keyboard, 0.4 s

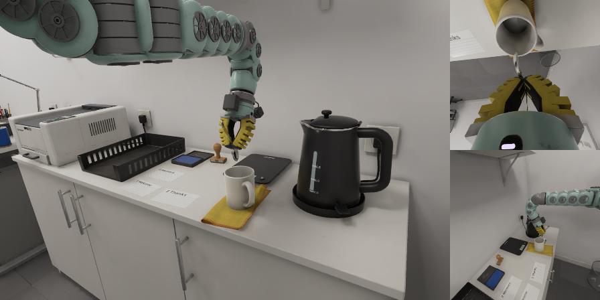R 8 198 617, -22 88 -41, 87 -1 -49, 0. Camera 380, -2 32 95, 100 7 0

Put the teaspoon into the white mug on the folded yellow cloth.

> d6 f39 w12 i1
